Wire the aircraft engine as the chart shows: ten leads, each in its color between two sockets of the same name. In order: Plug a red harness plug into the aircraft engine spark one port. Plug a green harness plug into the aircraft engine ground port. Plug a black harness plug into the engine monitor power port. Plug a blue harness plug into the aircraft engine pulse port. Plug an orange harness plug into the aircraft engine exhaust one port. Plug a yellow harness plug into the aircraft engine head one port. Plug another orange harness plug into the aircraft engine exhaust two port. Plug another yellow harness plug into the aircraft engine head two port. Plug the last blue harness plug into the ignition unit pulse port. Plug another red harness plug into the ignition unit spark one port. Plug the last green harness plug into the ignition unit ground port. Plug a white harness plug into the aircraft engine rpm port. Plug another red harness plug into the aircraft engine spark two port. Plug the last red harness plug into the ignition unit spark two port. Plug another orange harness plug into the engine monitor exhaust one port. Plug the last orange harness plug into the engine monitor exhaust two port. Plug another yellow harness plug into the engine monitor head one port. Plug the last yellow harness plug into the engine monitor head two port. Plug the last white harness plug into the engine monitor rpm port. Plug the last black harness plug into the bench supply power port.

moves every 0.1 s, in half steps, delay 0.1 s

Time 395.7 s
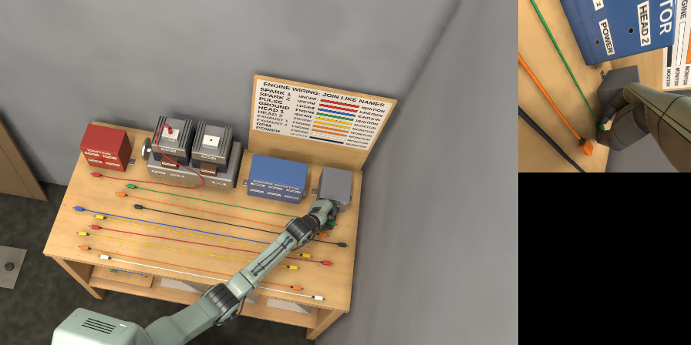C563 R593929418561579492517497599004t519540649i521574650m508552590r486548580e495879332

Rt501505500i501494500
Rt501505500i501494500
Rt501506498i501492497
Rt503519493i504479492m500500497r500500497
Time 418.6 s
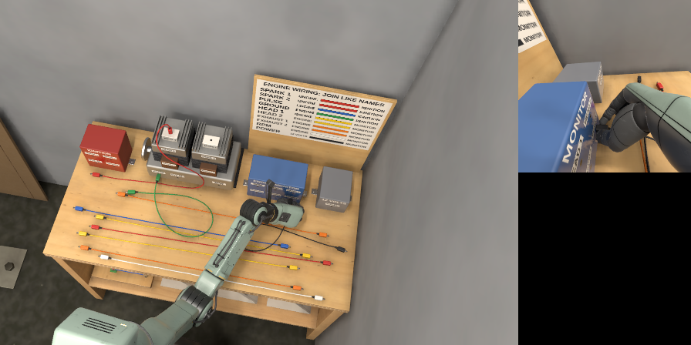C563 R556921432510577563591518463006t518539648i522573650m508554576r486551568e476888332

Rt502497500i499504499m500498509r500499506
Rt501500500i499501500m500500506r500499507
Rm499501505r500499506
R498498499m499500503r500499505
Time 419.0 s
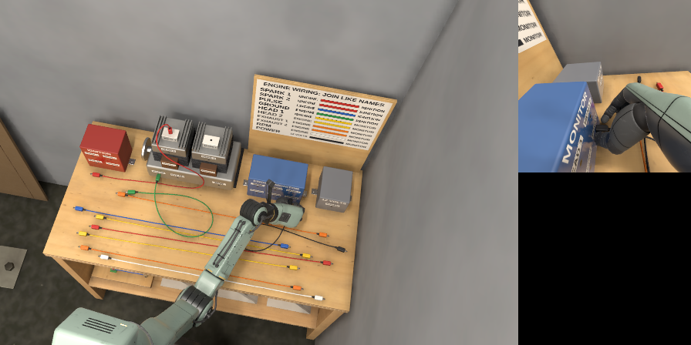C563 R556921432510577563591518463010t519536648i521577650m508553585r486549577e476888332

R495488487m500500503
R494474469500498500500m500500503
R491456450495492496500
R489442439487484490500m500500502
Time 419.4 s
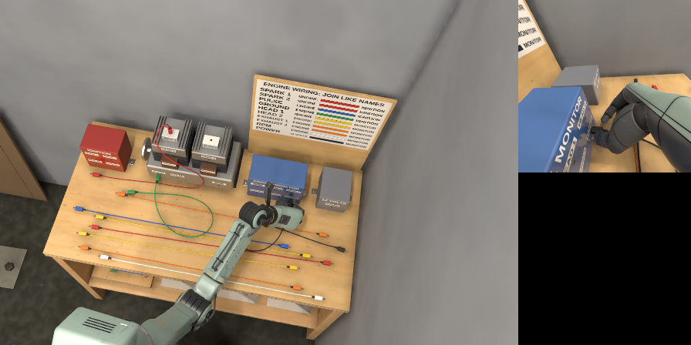C563 R554915426510578562593516465010t519536648i521577650m508553589r486549579e474891328

R490446448479472484500
R495460467470462478500
R496470479465458476500
R495474481465456476500
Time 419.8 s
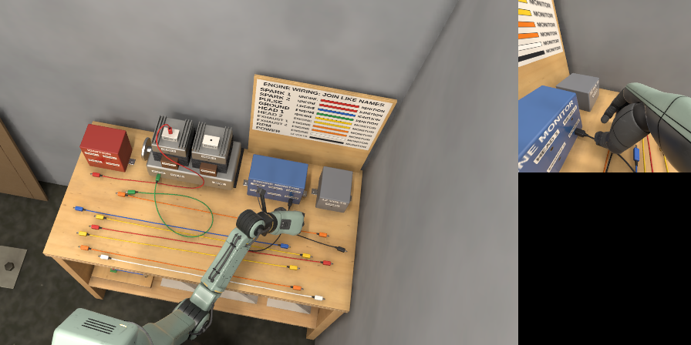C563 R553906416508588546599496490010t519536648i521577650m508553590r486549579e473893324

R494480478465456474500
R494484478465456474500
R494490480467456475500
R494496480467456475500
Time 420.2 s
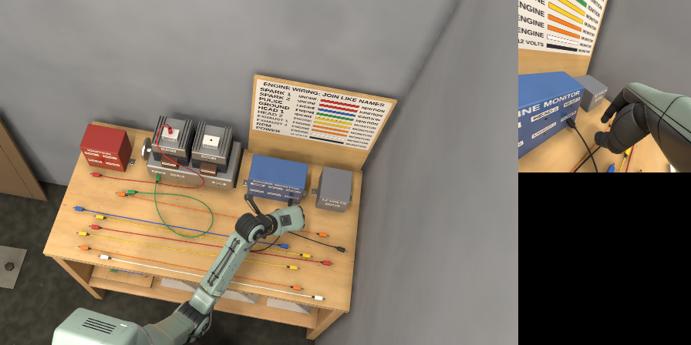C563 R552902411515596526594478527010t519536648i521577650m508553590r486549579e472894321

R494500480465458474500
R492504479465458476500
R492510479466456477500
R492514479467456475500
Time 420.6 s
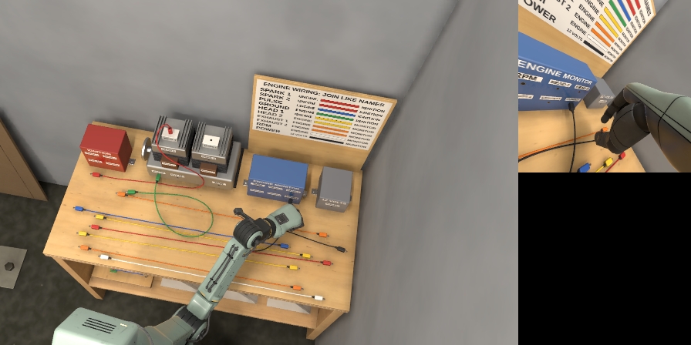C563 R551903405528596507574474562010t519536648i521577650m508553590r486549579e470896317

R492520477465456474500
R492524477465456474500
R491528476467458475500
R491534476466458477500
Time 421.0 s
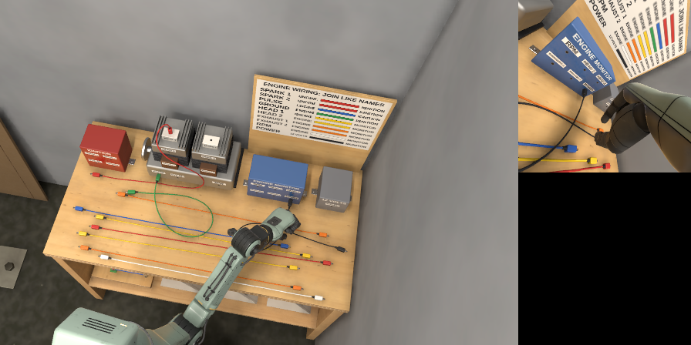C563 R550908399547588495543482588010t519536648i521577650m508553590r486549579e467899312

R492544477468462478500
R495552481474466480500
R497552488483478488500
R498544495493490495500
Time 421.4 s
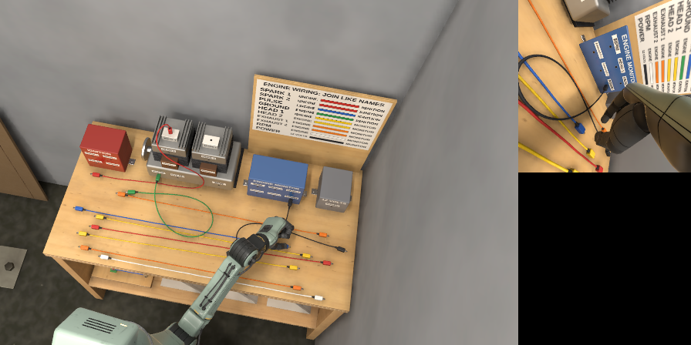C563 R549918395561579492518496598010t519536648i521577650m508553590r486549579e463901306

R498526499
hold
R500502500
hold
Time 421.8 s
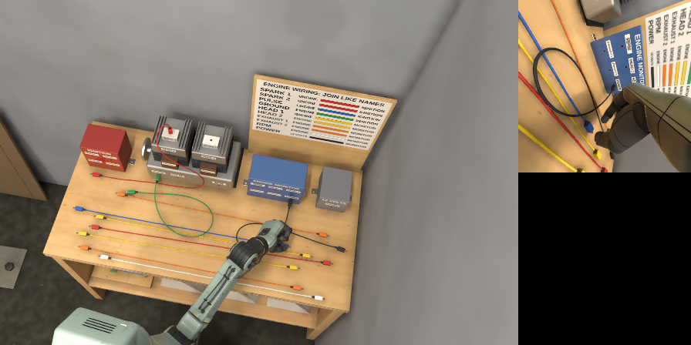C563 R549922395561579492517497599010t519536648i521577650m508553590r486549579e462902305

hold
R501508498497494501500
R503520499497488501500
R503526499500490500500
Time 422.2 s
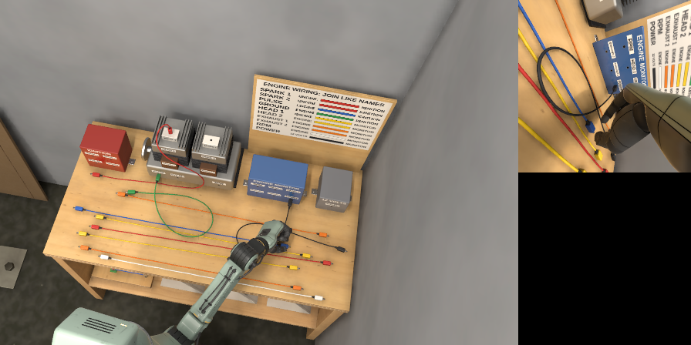C563 R549924395561579494512498599010t519536648i521577650m508553590r486549579e462902304

R501528498500494500500
R501524498
R500518500
R500510500
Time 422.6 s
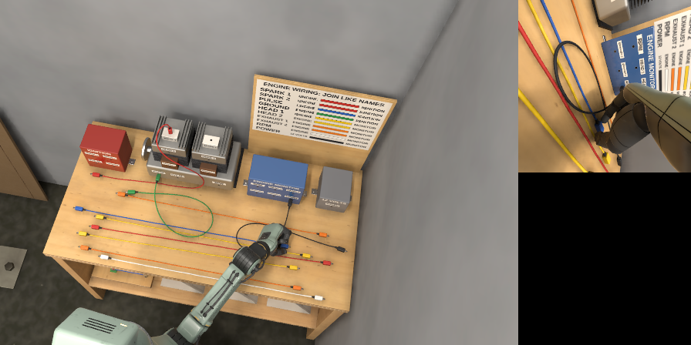C563 R549929395561579496510498600010t519536648i521577650m508553590r486549579e462902303

hold
Rt501500501
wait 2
R502506501t501503500i500497500
Rt501505500
Ri500496500
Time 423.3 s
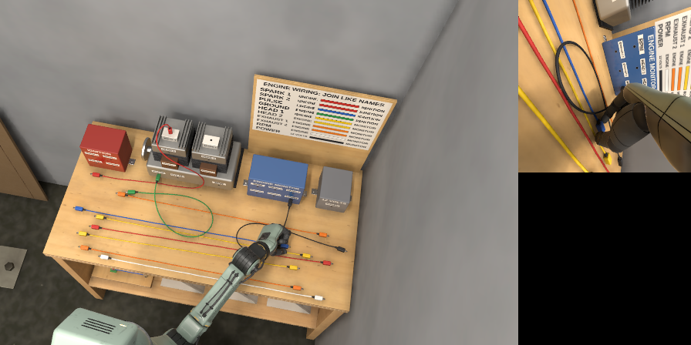C563 R549929395561579496510498600008t518537649i521576650m508553590r486549579e461902303

Rt502506500i501496500
Rt502506500i501495500
Rt502506500i501495500
Rt502507500i501494500
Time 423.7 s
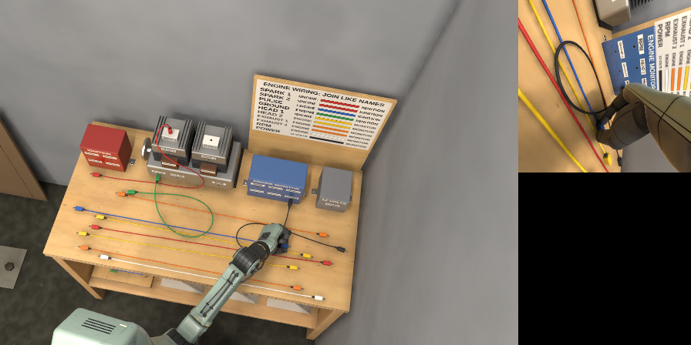C563 R549929395562579496510497600003t518541649i521573651m508553590r486549579e461902303

Rt502507498i501494498
R501492498499498502500t503522493i503479493m500500497r500500498
R501470498499494502500t505535485i506467485m500499496r500500496
R498436499502482501500t505533486i506468486
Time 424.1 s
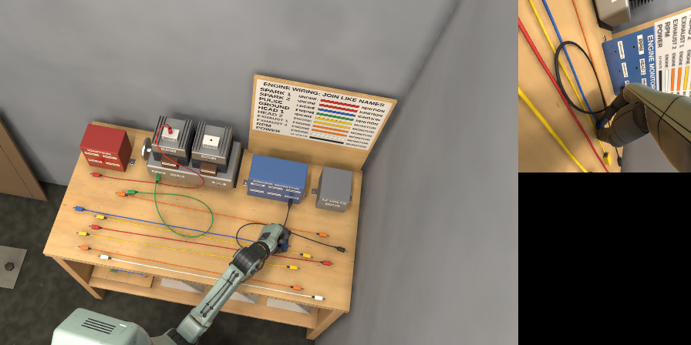C563 R549928395561579497508498600000t517544649i521571651m508553588r486549578e462902303

R491412496504470502500t505529488i505472488m500500496r500500497
R470404494503458503500t506528489m500500496r500500497
R449404493502448505500t508531487i505469486m500500496r500500497
R428414495505444504500t509534485i505465483m500500496r500501497
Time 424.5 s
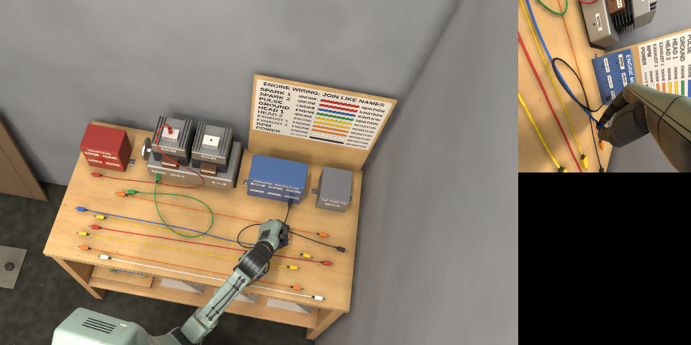C563 R544909395559580515482495598000t515545648i523570651m508552583r486549574e466901304

R410430496505444504500t510537483i506463481m500500496r500501497
R401442496504446506500i507463482m500500496r500501497
R398450499504448506500m500501497r500501497
R395458507502450505500m500501498
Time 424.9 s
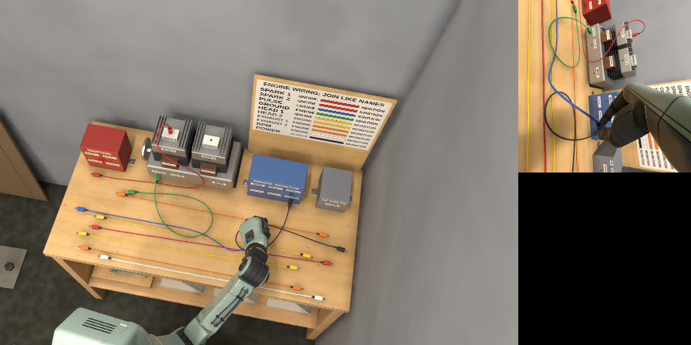C563 R524893395546580540444491582000t513545648i522570651m508552578r486550570e468901304

R390466511502452505500t511538483m500501498r500501498
R390480518502458505500
R388492523502464505500
R390508533502468505500
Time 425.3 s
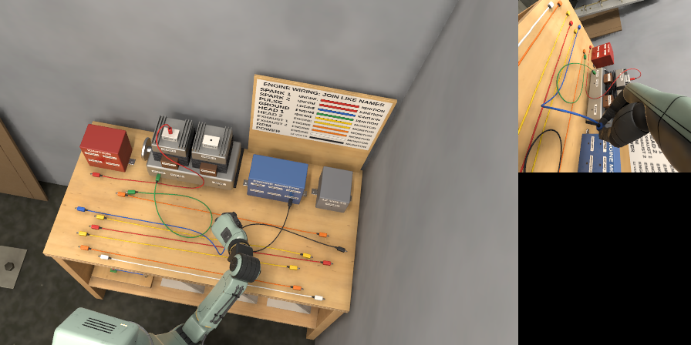C563 R499887398528579554420488559000t512545648i523569650m508554575r486551567e466900306

R395524542502470505500
R402540549502472505500t514538483
R408550552503474503500
R413556556503476503500
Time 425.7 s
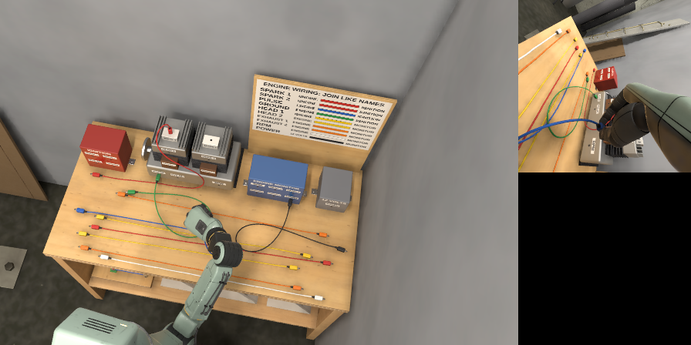C563 R476893408514579560410486540000t512545648i523569650m508554575r486551567e460901307

R418558558503478503500
R421562562503478503500
R425566563503478503500
R440566568501482503500
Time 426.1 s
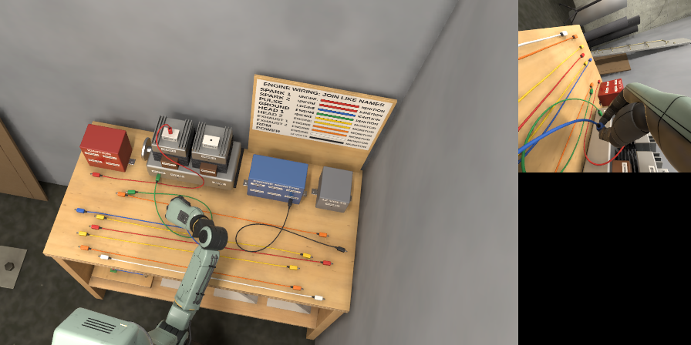C563 R457907421502578562404484524000t512545648i523569650m508554575r486551567e457901312

R459562574502486501500
R481548570502492501500
R497532558t515538482
R503516543
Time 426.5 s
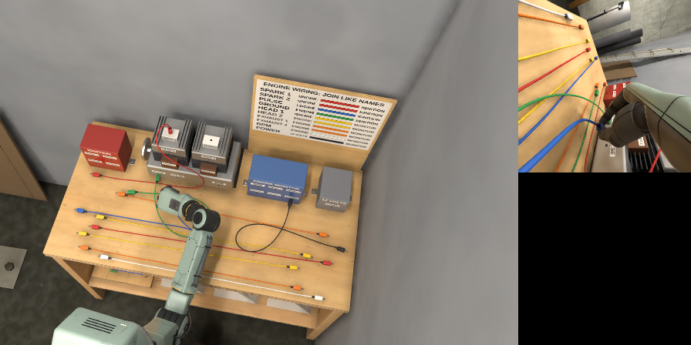C563 R450919437496578562403483516000t513545648i523569650m508554575r486551567e458897322

R504504530
R504500521
R503500519t515534486i505469486
R502502512t514527490i503476490m500501499r500501499
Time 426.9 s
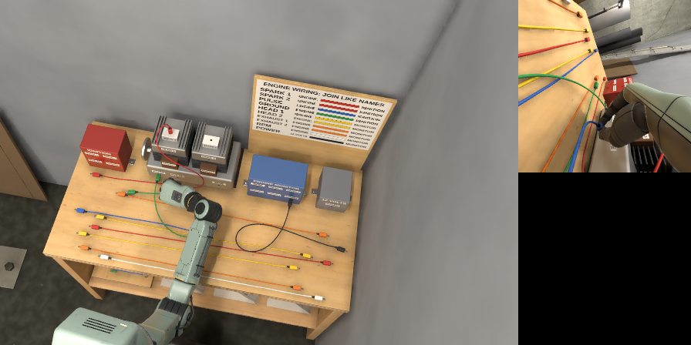C563 R451920443496578562403483516000t513545648i523569651m508554575r486551567e459895327

R500500504t513520494i502483494
hold
Rt507521493
Rt504522493m500500501r500500501
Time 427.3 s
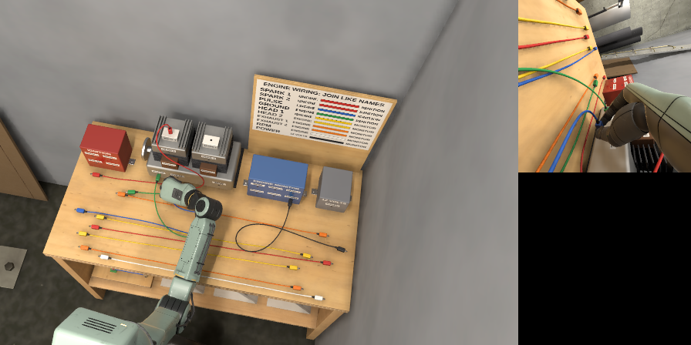C563 R451920444496578563403483516000t521543650i521570651m508555574r486552566e459895327

hold
Rt502521492
R502500501502498501500
R504498502504494500500
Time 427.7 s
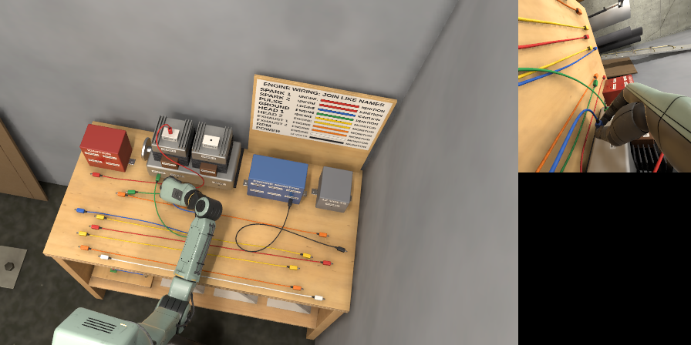C563 R451920444496578563403483515000t520544650i521571651m508555575r486552567e459895327

R505498504505492498500
R503498508504492500500
R504498511504492500500t502521493i503481493
R505500513
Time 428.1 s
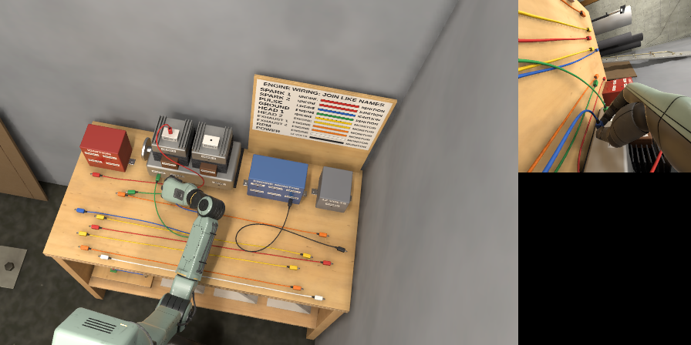C563 R452920446493575565402483509000t519544649i521571651m508555575r486552567e461893330

R504500517
R502498516
R500500509
R501498507t504523492i504479492
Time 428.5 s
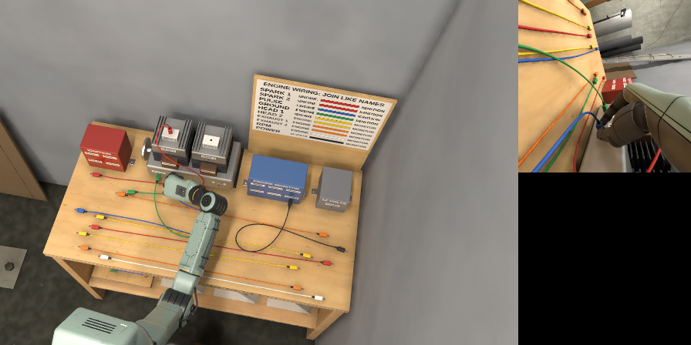C563 R452920449492575566402483508000t517544649i521570651m508555575r486552567e462892332

Rt504527490i505475490
R500500504t504530488i505472488
Rt504534486i502468485
Rt505537483i502465482
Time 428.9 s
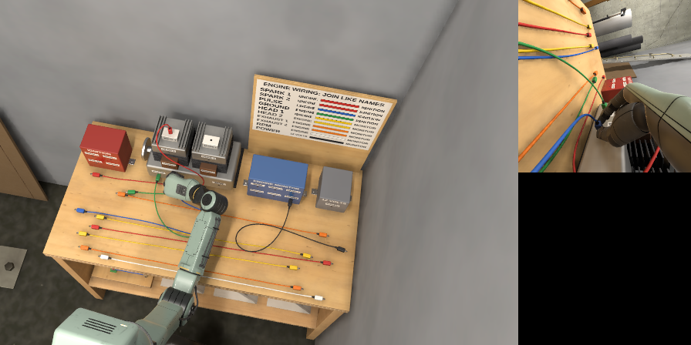C563 R453920449492575565402483508000t517545649i523570651m508555575r486552567e462892332

Rt508538482i507463481
hold
R498500504503502499500i506463482
R492500503504512500500
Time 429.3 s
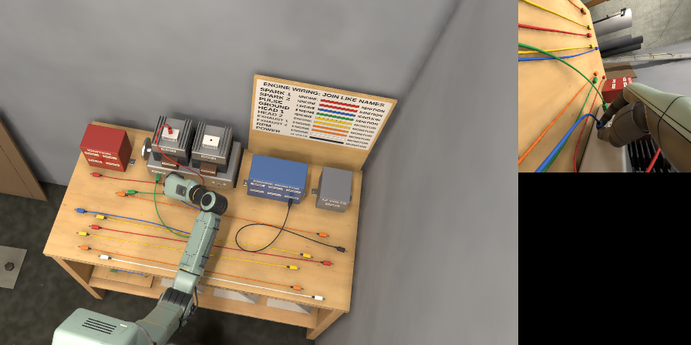C563 R453920449492575566402483508000t516545649i522570651m508555575r486552567e462892332

R487500505504522500500
R490500509504516500500
R496500514
R499500517
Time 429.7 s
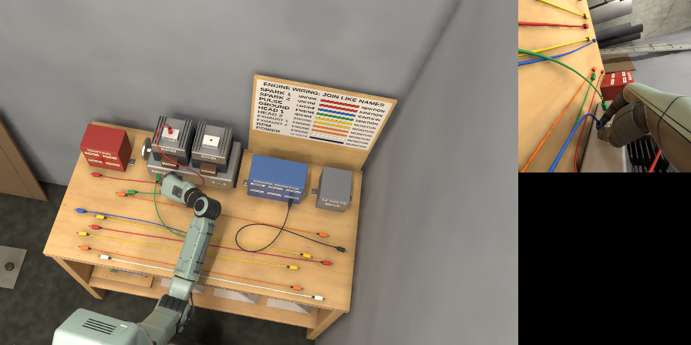C563 R452920449500574568403483519000t516544649i522569651m508555575r486552567e459894328

R500500520
R500500520
R500500520
hold
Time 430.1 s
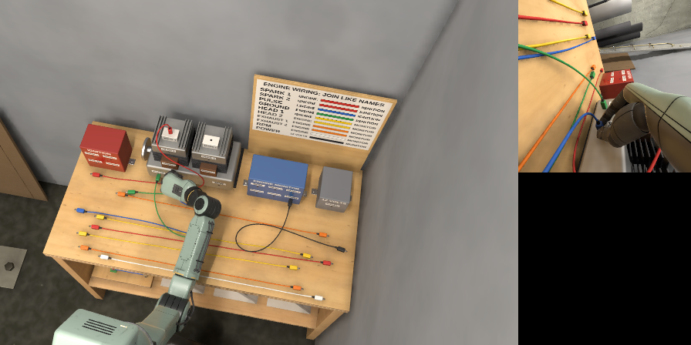C563 R452920451500574568403483519000t518544649i523570651m508555575r486552567e459894329

R499502517
R498502510
R497502501
hold
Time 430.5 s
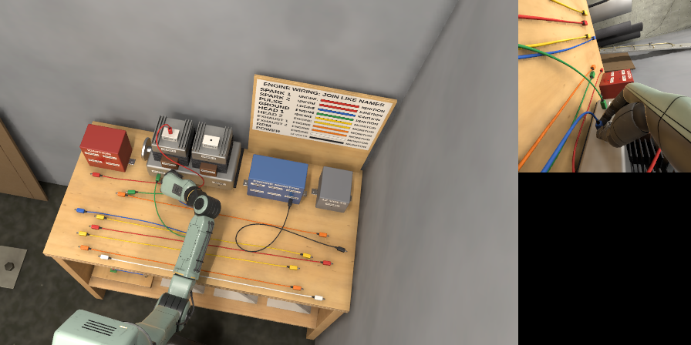C563 R452920451500574568403483519000t518544649i523570651m508555575r486552567e459894328

R497500503
hold
hold
R500500500500500500500
hold
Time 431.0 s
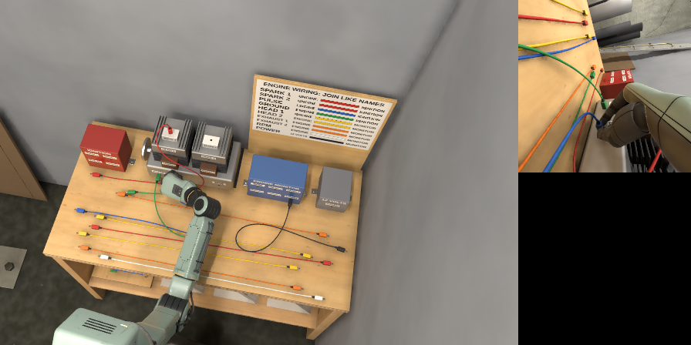C563 R452920450500573568403483519000t517545649i522570651m508555575r486552567e459894328

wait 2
Rt505524491i503476490
Rt501504499i501496499
R499500502t501500500i501500500
Rt501500500i501501500
Rt500500499
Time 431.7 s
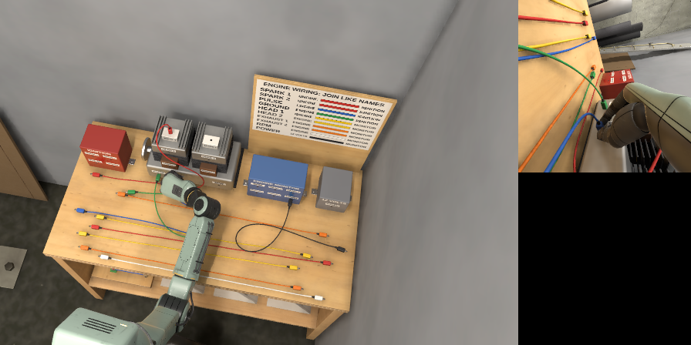C563 R452920450500573568403483519002t516542649i522572651m508555575r486552567e459894328

Ri500501500
Rt500497500i500503500
Rt502492500i499507499m500501504r500498505
Rt503492500i499505499m500498507r500496508
